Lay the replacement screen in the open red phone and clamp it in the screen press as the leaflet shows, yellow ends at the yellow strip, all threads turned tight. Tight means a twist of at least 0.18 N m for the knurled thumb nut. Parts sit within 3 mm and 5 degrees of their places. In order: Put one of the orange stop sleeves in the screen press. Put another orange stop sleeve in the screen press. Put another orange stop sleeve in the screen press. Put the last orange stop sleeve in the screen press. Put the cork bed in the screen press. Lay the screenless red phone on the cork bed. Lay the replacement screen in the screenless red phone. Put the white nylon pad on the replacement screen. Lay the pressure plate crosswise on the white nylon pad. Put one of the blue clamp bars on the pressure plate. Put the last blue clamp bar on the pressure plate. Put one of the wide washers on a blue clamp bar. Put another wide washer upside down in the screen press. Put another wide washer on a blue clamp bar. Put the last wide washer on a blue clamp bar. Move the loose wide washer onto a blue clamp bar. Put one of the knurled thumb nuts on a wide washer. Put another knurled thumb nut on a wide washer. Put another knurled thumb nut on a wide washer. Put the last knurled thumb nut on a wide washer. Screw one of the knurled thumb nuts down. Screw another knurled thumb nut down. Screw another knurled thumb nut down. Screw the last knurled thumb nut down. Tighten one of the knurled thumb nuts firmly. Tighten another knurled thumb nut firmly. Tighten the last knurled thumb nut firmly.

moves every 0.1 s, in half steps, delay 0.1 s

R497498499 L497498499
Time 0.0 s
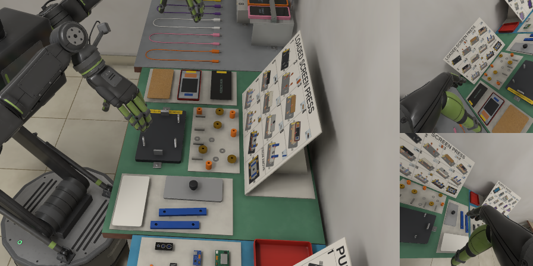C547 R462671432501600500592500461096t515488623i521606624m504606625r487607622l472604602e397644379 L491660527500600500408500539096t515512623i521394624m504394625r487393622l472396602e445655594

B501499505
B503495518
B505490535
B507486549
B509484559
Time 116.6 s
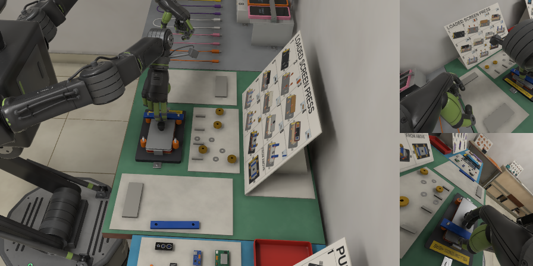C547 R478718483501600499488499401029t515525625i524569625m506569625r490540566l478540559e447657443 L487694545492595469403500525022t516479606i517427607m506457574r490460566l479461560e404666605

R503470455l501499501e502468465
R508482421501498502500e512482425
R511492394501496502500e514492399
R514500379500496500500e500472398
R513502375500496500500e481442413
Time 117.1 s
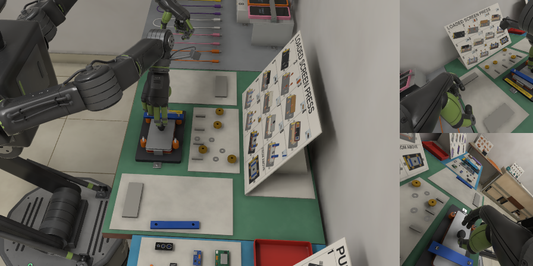C547 R480712468501600500490500401029t515525625i524569625m506569625r490540566l479539560e448651427 L487694545492595469403500525022t516479606i517427607m506457574r490460566l479461560e404665605

R511498376500496500500e477450415
R512498378500496500500e479476409
R514500374500496500500
R515502376500496500500
R515502376500496500500
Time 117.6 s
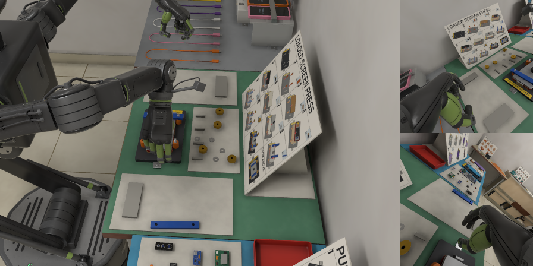C547 R484712433501600500494500400029t515525625i524569625m506569625r490540566l479539560e442642401 L487694545492595469403500525022t516479606i517427607m506457574r490460566l479461560e404666605

R513500377500496500500
R512502378500496500500
R513504380500496500500
R511516401
R504536436497498499500
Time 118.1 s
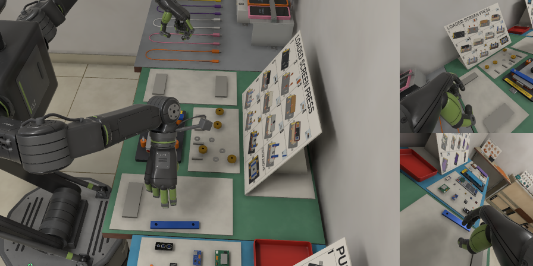C547 R489714396501600501498501400029t515525625i524569625m506569625r490540566l479539560e431645375 L487694545492595469403500525022t516479606i517427607m506457574r490460566l479461560e404666605

R502538470
R500518491
hold
hold
hold
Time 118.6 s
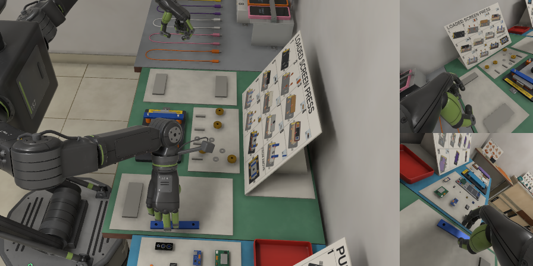C547 R490720390501600500499500400029t515525625i524569625m506569625r490540566l479539560e431647373 L487694545492595469403500525022t516479606i517427607m506457574r490460566l479461560e404666605

R504514498
R506530499
R504532498
R501524497502500499500
R499512498
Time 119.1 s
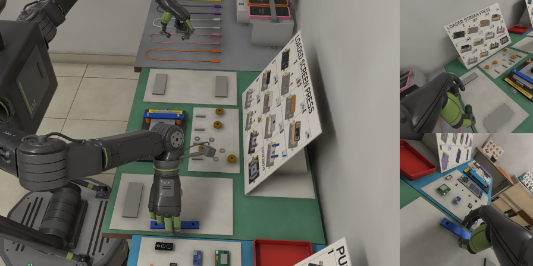C547 R491725390501600500499500400029t515525625i524569625m506569625r490540566l479539560e432650374 L487694545492595469403500525022t516479606i517427607m506457574r490460566l479461560e404666605

R497502499
hold
hold
Rt500507500i500495500m500495500
hold
Rt500506500i500495500m500495500
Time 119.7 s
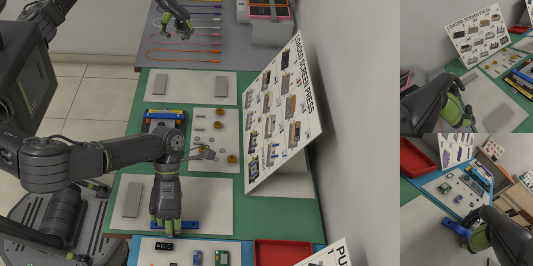C547 R491727390501600501499501400027t515526625i524568625m506568625r490540566l479539560e433651374 L487694545492595469403500525022t516479606i517427607m506457574r490460566l479461560e404666605

Rt500506500i500495500m500495500
Rt500504500i500495500m500499500
Rt500505498i500498499m500498499
Rt501511496i499496498m500495497r500501498l500500498
Rt501516494i498493497m499492496r500500497
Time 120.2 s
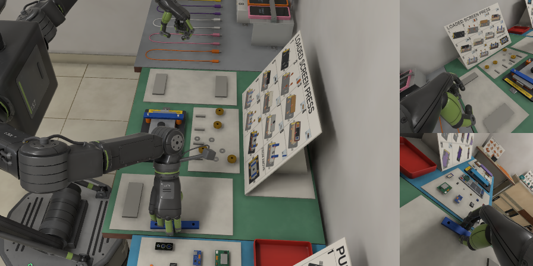C547 R491727390501600501499501400016t515532625i524563626m506563626r490540566l479539560e432651374 L487694545492595469403500525022t516479606i517427607m506457574r490460566l479461560e404666605

Rr500500497l501500497
Rt501513496m499494498r500500497
Rt501503499i500498500m500498500r500500497l501501497
Rt500503499r500500497
Rt501504498m500498499l500501498
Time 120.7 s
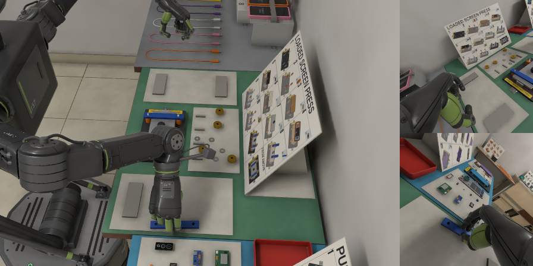C547 R491726390502600500499501400006t515538623i523558624m506560624r490540561l479540555e432651374 L487694545492595469403500525022t516479606i517427607m506457574r490460566l479461560e404666605

Rt501506498i500499500m500497499r500501498
Rt501507498l500501499
Rt501508498m500496499r500501498l500501499
Rt501509497i500498499l500501498
Rt501510496m500495498r499501498
hold
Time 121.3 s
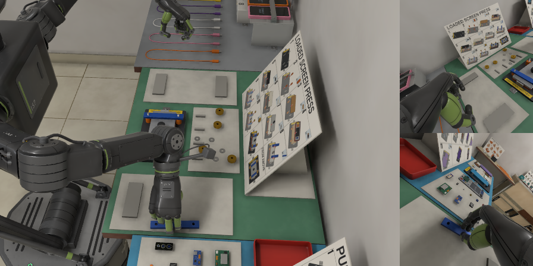C547 R491726390502600500499500400006t516539623i523558624m506560624r490541558l479541552e432651374 L487694545492595469403500525022t516479606i517427607m506457574r490460566l479461560e404666605

hold
R499472498r500501499l500500499
R497438504
R491422530
R484428563500502500500
R480456590
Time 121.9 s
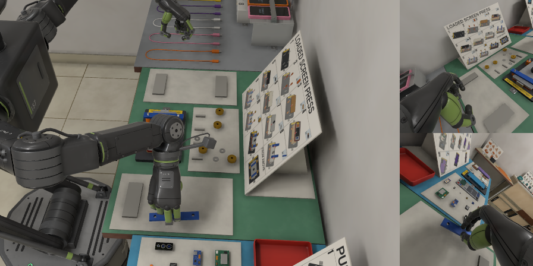C547 R490716393501600501499501400006t515539622i523558624m506561625r490543556l478541551e431646375 L487694544492595469403500525022t516479606i517427607m506457574r490460566l479461560e404666605

R477484610500502500500
R475496618500504500500e536488571
R475498618e534488580
R475498618e529486589
R474496616501502502500e522482597
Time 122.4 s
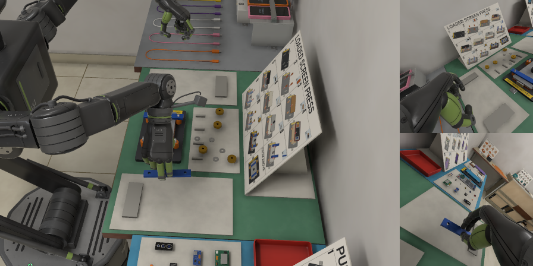C547 R485710423502600500496500400006t515539622i523558624m506561625r490543556l478541551e439641392 L487695545492595469403500525022t516479606i517427607m506457574r490460566l479461560e404666605

R473496614501504502500e518488597
R474500609502504499500e517502591
R480510586e514512572
R487516557
R494512526
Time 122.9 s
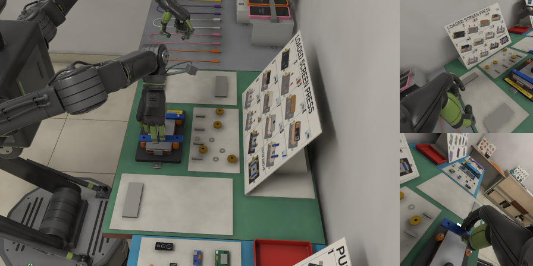C547 R478711453502600500494500400006t515539622i523558624m506561625r490543556l478541551e444640416 L487694545492595469403500525022t516479606i517427607m506457574r490460566l479461560e404666605

R497504506
hold
hold
hold
R497498499501504502500
